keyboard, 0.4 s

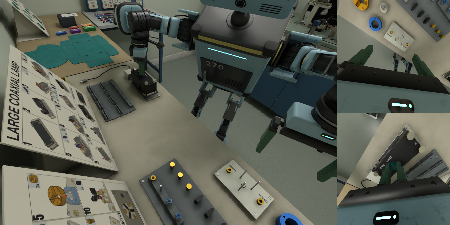R -101 400 669, -1 100 0, -1 0 -100, 16. L 274 300 177, 0 100 0, -85 0 52, 110. Base. Camera 1349, 4 70 71, 100 -6 0

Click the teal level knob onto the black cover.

R> f10 w1 x15
